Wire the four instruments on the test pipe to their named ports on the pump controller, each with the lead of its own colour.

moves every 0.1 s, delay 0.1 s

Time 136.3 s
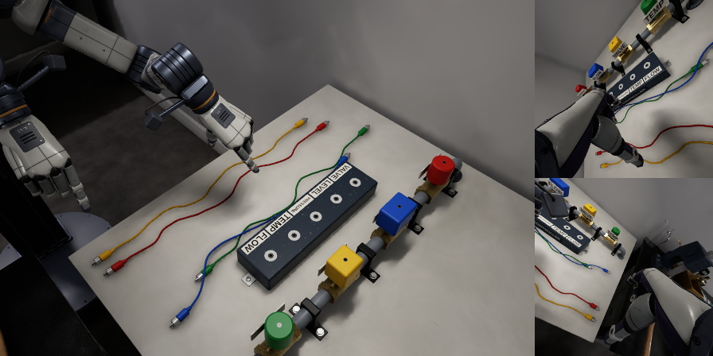C550 R413640365500600500568500427072t515488623i515605624m506544575r490540566l478539560e335597327 L482661402508597524418492557072t515512623i515394624m506456575r490460566l478461560e427654470

L504487474506502490500e508488479
L503488479505501492500e507490482
L502489484504501493500e505492486
L502492489502501495500e503494491
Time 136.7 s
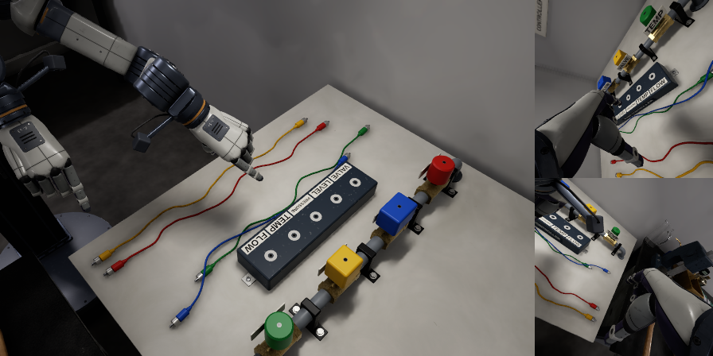C550 R413640365500600500568500427072t515488623i515605624m506544575r490540566l478539560e335597327 L484656392520593532419498558072t515512623i515394624m506456575r490460566l478461560e430649461

L501495494
L500498498500500499500
hold
hold
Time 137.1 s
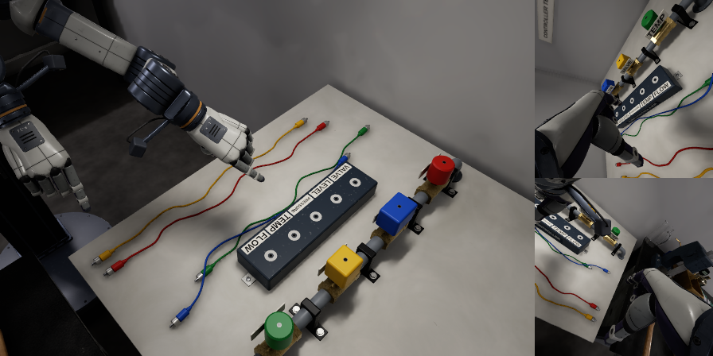C550 R413640365500600500568500427072t515488623i515605624m506544575r490540566l478539560e335597327 L484654390524591533419500559072t515512623i515394624m506456575r490460566l478461560e431648458

hold
B500503499
B500510498
B500519496
B500529494
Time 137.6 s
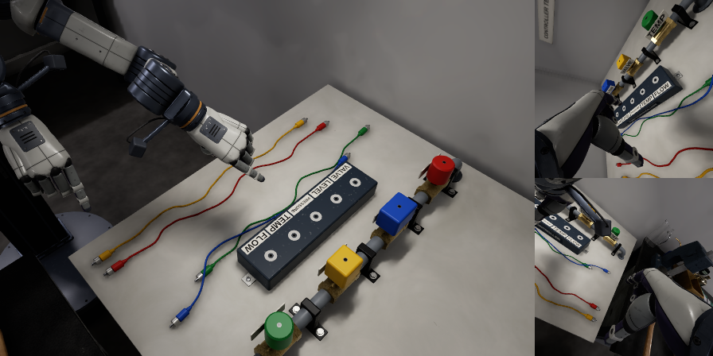C550 R414640366500600500568500427072t515488623i515605624m506544575r490540566l478539560e336597328 L485654390524591533419500559072t515512623i515394624m506456575r490460566l478461560e432648459

B499538492
B499546489
B499553488
B498559487
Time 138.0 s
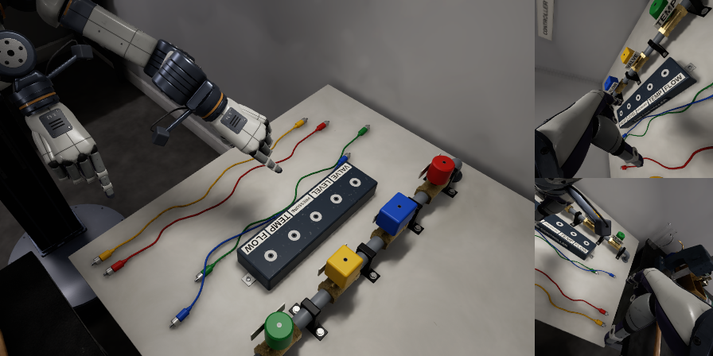C550 R423640374500600500566500425072t515488623i515605624m506544575r490540566l478539560e344597338 L495654397525591532421500561072t515512623i515394624m506456575r490460566l478461560e444648467

B497563486
L501501501 B496566485
B496568485
B495568485
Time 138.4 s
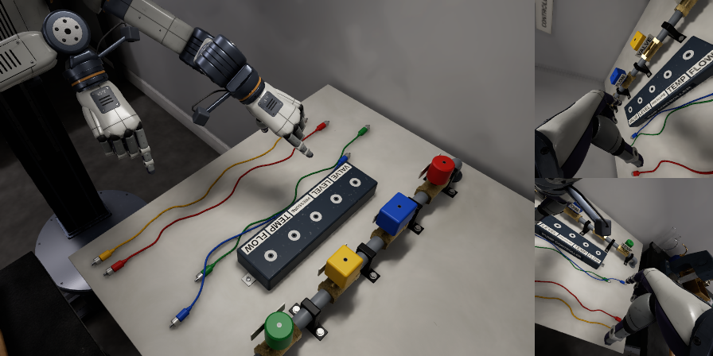C550 R440640389500600500563500422072t515488623i515605624m506544575r490540566l478539560e359597355 L512654408526591531424500564072t515512623i515394624m506456575r490460566l478461560e464648480

B494568484
B494566485
B493562486
B492556487
